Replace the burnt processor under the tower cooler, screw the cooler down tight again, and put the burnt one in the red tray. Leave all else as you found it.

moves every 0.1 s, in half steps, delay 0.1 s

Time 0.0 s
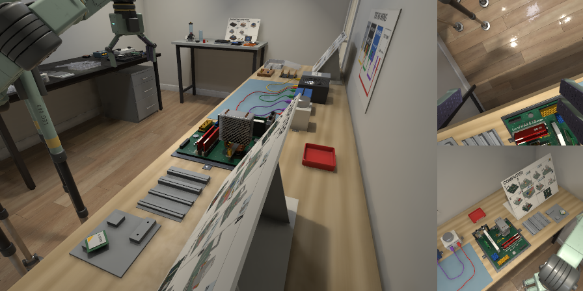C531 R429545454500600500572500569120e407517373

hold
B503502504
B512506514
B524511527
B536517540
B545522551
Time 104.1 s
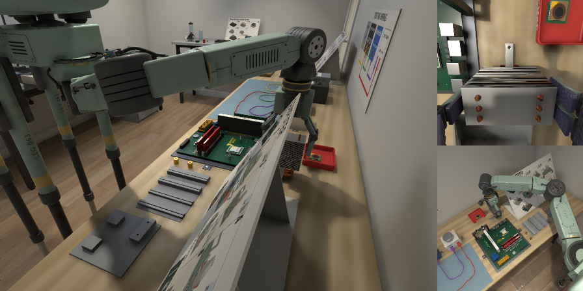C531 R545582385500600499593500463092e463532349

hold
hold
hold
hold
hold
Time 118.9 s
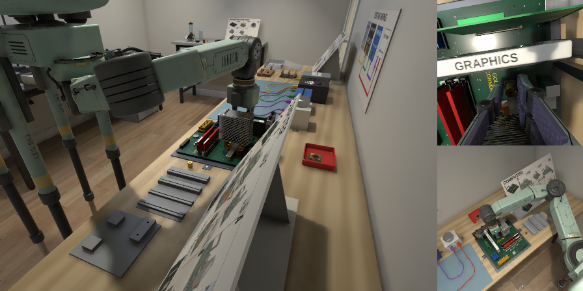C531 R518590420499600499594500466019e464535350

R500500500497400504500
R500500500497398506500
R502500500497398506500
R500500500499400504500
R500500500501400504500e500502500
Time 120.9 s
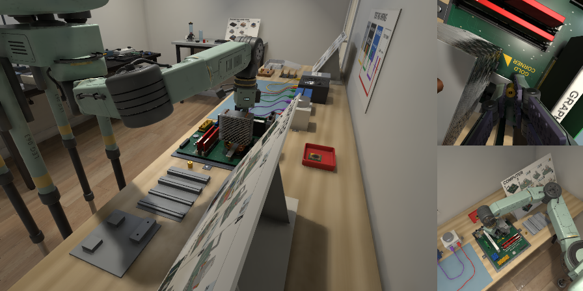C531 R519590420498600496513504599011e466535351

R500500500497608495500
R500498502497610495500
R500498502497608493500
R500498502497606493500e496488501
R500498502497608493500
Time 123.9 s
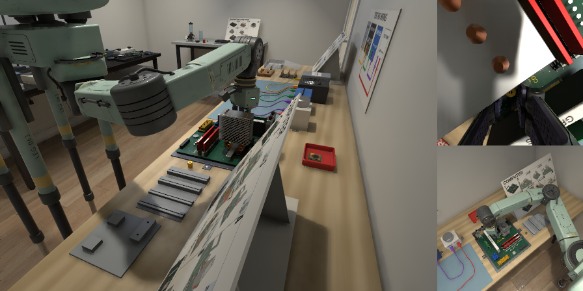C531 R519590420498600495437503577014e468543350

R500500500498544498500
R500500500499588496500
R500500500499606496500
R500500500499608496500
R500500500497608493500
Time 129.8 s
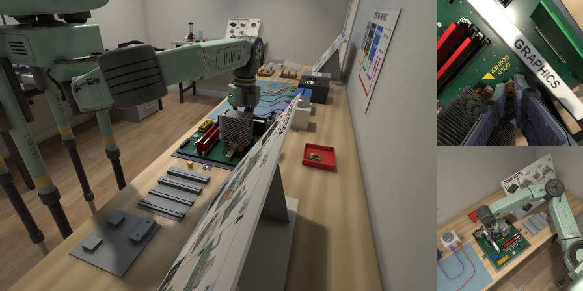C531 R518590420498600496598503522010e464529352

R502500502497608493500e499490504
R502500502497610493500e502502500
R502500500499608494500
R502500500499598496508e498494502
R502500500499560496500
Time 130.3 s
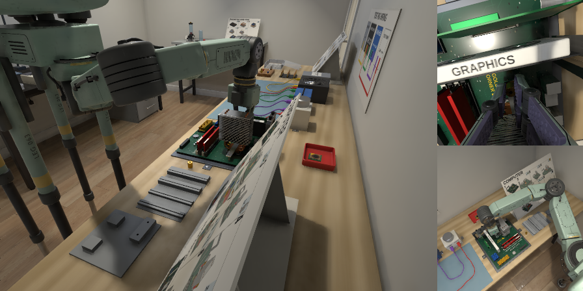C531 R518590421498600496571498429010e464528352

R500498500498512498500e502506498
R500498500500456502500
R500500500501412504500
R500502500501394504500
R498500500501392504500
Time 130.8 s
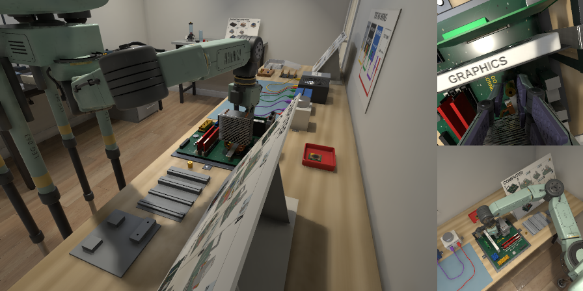C531 R519590421498600496587499450019e465533351

R498500498501394506500
R500500500501390506500
R502502500501392504500
R500500500501390504500
R500500500501392506500e500500500
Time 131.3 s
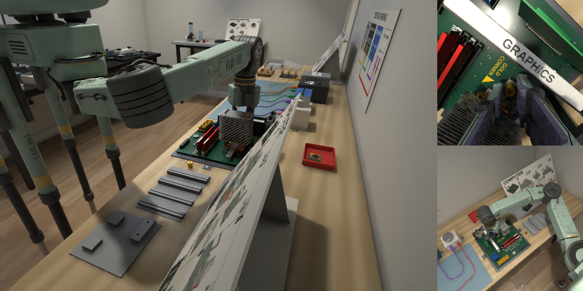C531 R518590420499600495583504555019e467540350

R500500500501390506500e500494502
R500500498501392504500
R502500498501392504500e502512498
R502500500501394506500e498486502
R500500502501394506500
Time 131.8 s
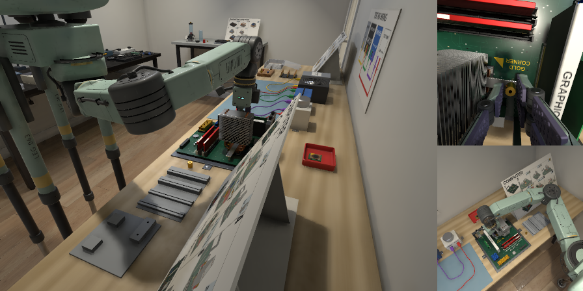C531 R519590420498600495496505600019e467539351

R500500500501392504500
R502500498503398505489
R500500500501440504500
R500500500500486500500
R500500500498544498500
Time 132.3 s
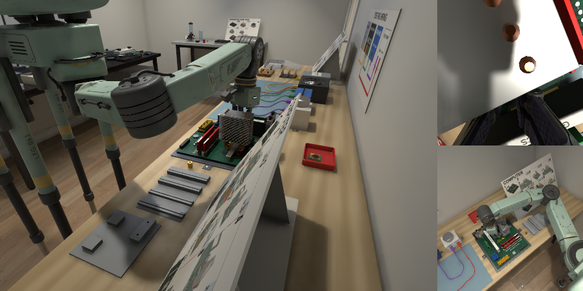C531 R519590420498600496435502576012e468542350

R500500500499588496500
R500500500499606496500
R500500500497608493500
R500500500497608493500
R500500500497608493500
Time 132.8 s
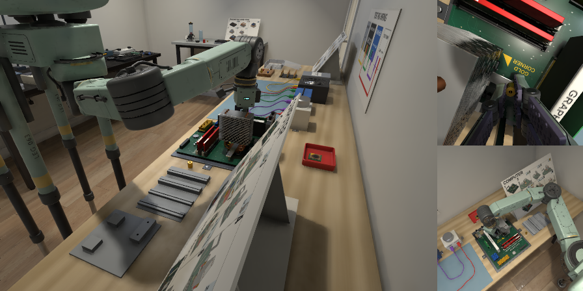C531 R518590420498600495513505599011e466536351

R500500500499608496500
R500500500499610494500e491464507
R500500502497610493500
R500500502497608493500
R502500502497606495500e502498502
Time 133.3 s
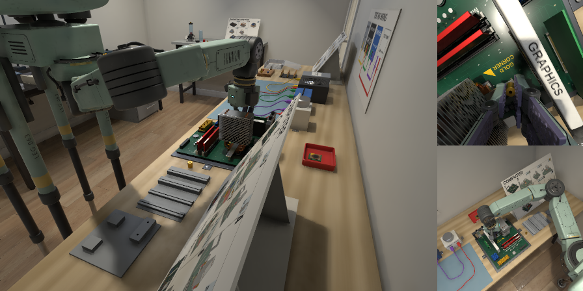C531 R518590420498600496591503541010e463528352

R502500500497608495500
R502500500499610494500e502504500
R502500500497610493500e500504498
R502500502497608493500
R502500500497600493500e500504498
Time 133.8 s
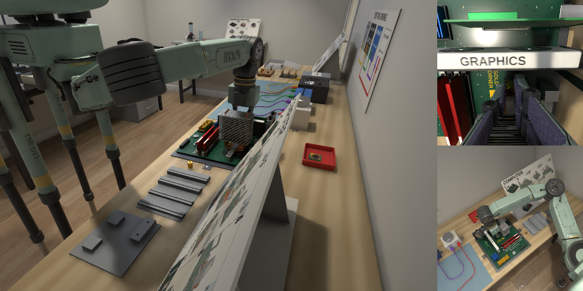C531 R518590421498600495577499436010e464528352

R502500500499564496500e505520495
R502500500500520498500
hold
hold
R502500500500498500510
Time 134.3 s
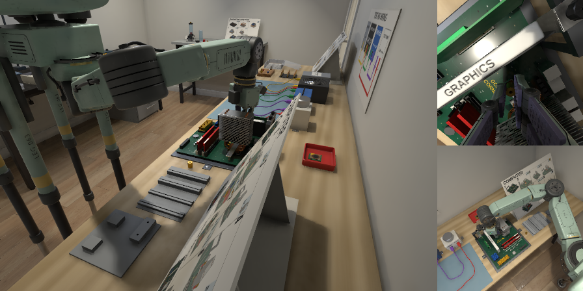C531 R518590421498600496556498417010e464530352

R500500500500488500508
R500500500500452500500
R500500500502412502500
R500500500501394504500
R500500498501392506500
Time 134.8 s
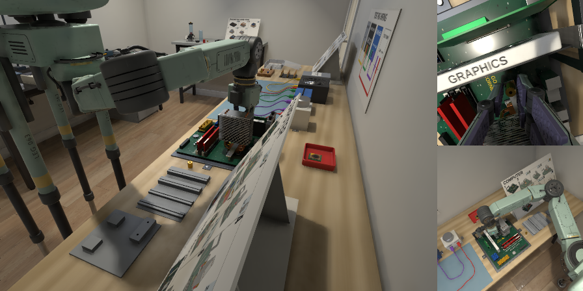C531 R519590421499600496586499450019e465534351

R500500500501392506500
R500500500501392504500
R498500500501392504500
R500500500501392506500e500500500
R500500498501392506500
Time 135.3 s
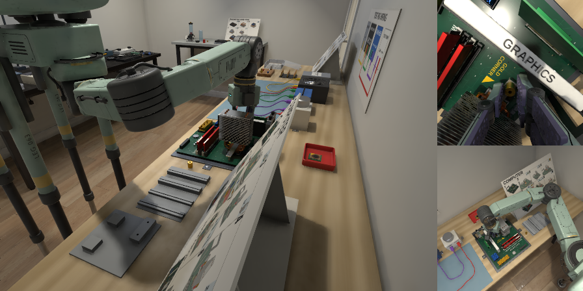C531 R518590420498600496583504556019e467539350

R500500498501392504500e502506500
R502500500501394504500e498494500
R500500500501392504500e498486502
R500500500501390504500
R500500500501392504500
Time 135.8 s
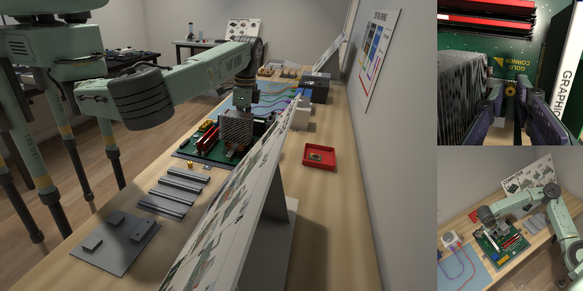C531 R519590420499600495506505600019e467539350

R502502500501392506500
R502500500501402506489
R500500500502440502500
R500500500500488500500
R500500500498544498500
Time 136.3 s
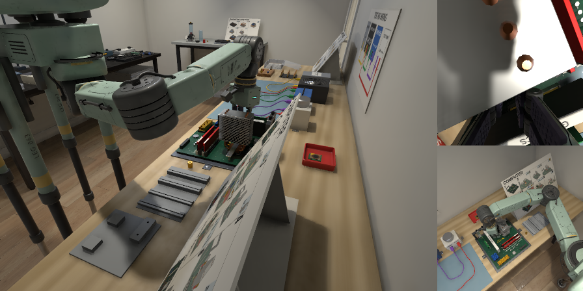C531 R519590420498600496434502576012e468544350

R500500500499588496500
R500500500499606496500
R500500500499608496500
R500500500497608493500
R500500500497608493500
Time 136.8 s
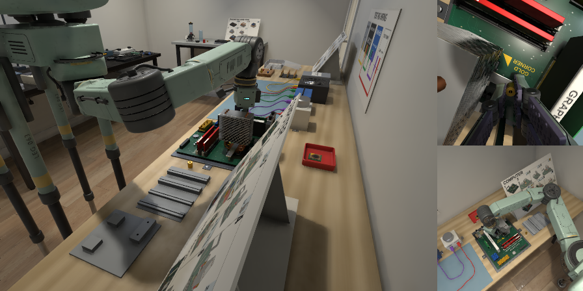C531 R518590420498600496523505597011e466538350

R500500502497608493500
R500500502497608495500
R500500500499606496500
R500500500499610494500
R500500502497608493500
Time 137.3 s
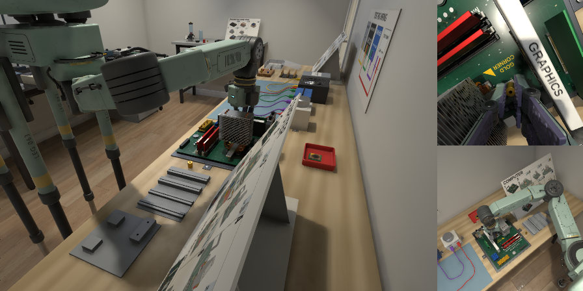C531 R518590420498600496591504541010e464530351

R502500502497606495500e499492504
R502500502497608495500
R502500500497608493500e502502500
R502500500497608493500e502508498
R502500500499602494508
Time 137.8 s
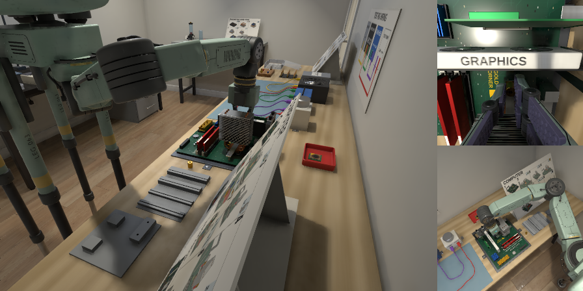C531 R518590421498600495583499444010e464529352

R502500500499560496500
R500500500498514498500
R500500500500456502500
R500498500501414504500
R500500500501394504500
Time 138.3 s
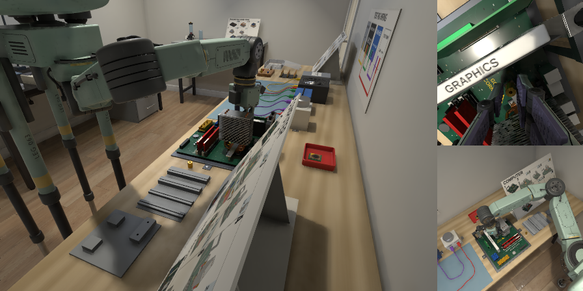C531 R519590421498600495575498434019e464530352

R498500498501392504500
R498500500501392504500
R500502500501394506500
R500500500501390506500
R502500500501394504500
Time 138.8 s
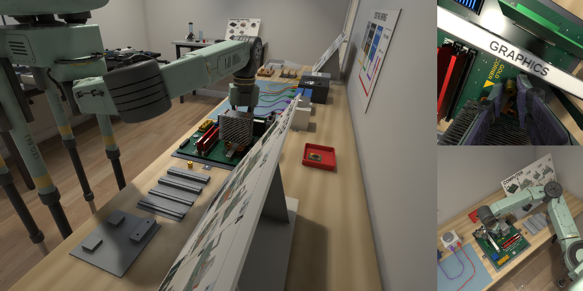C531 R518590420498600495596503528019e466538351

R500500500501392504500e502510498
R500500500501392506500e498492500
R500500498501392506500
R502500500501392504500
R502500500501394504500e498494500
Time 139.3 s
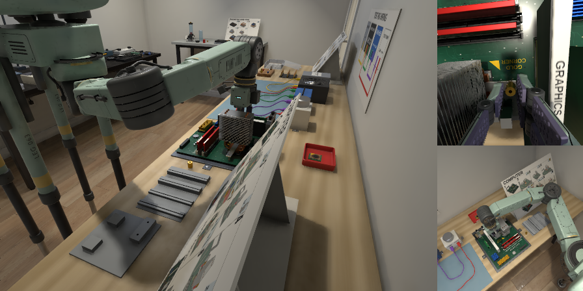C531 R518590420498600495527505596019e467541350

R500500500501392506500
R500500500501392506500e502506500
R502502500501400504489
R500500498502438502500
R500500500500486500500
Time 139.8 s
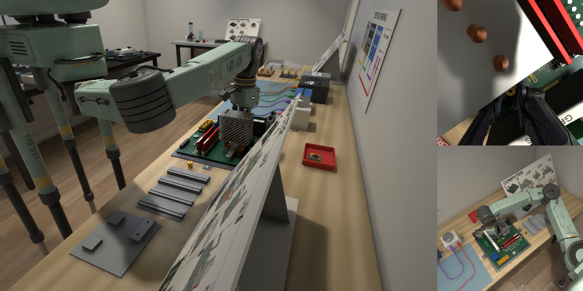C531 R519590420498600495437503578017e467541350

R500500500498544498500
R500500500499588496500
R500500500499606496500
R500500500499608496500
R500500500499608494500
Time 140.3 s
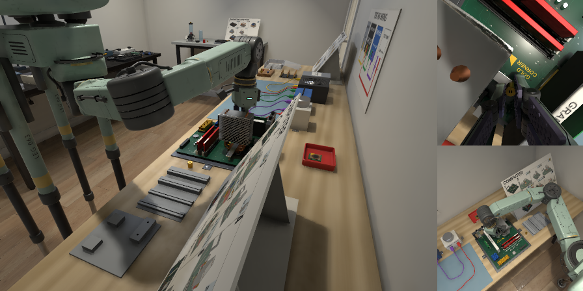C531 R519590420498600495492504600011e466537351

R500500500497608493500
R500500500497608493500
R500500502497608495500
R500500502497606495500
R500500502497608493500e497484504
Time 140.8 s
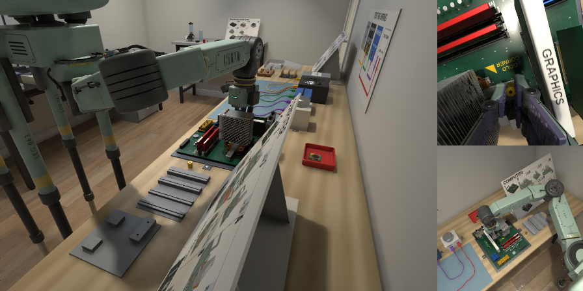C531 R518590420498600496581504559010e464529352

R500500500497608493500e500498500
R502500500499608494500
R502500500499608494500e500502500
R502500502497610493500e502504500
R502500502497610493500e500496502
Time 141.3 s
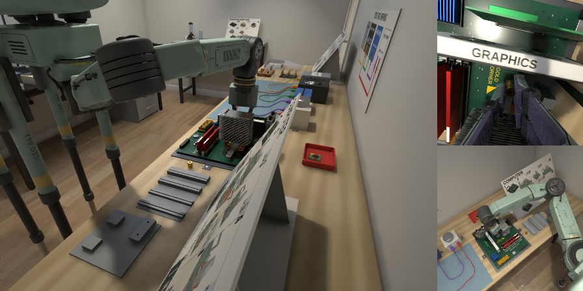C531 R518590421498600496593500462010e464529352

R502500500497602493500e500504498
R502498500499562496500
hold
hold
hold
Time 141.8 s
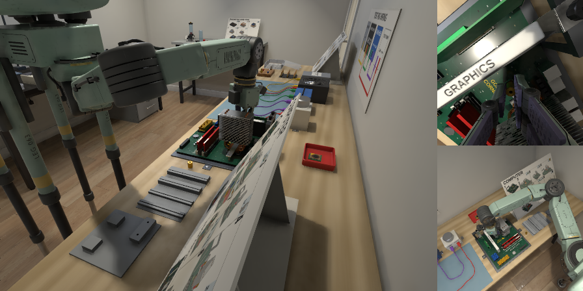C531 R518590421498600495556497417010e464529352

R502498500500498500510
R500498500500490500508
R500500500500452500500
R500502500502412502500
R500500500501394506500
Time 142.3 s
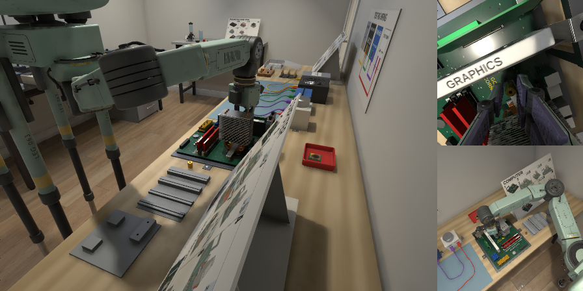C531 R519590421499600496581499441019e465532351

R500500500501392506500
R498500500501392504500
R498500498501390504500
R500500498501392504500
R500500500501392506500e504510501
